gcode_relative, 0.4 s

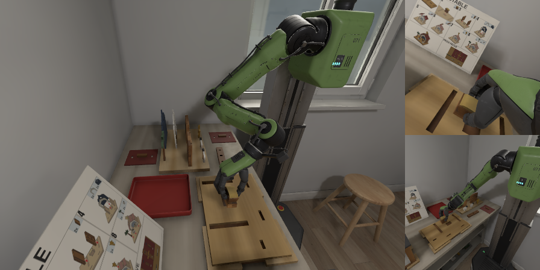R 321 -428 99, 15 -4 -99, -4 -100 4, 27, tips 15 25 124, 24 67 125, 6 67 125, -10 41 60. Base. Camera 696 -607 536, -85 18 -50, 19 98 4

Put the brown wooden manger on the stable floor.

G91 G1 X-34.7 Y5.9 Z-26.3 A1.4 B3.4 C-1.2 S12.3
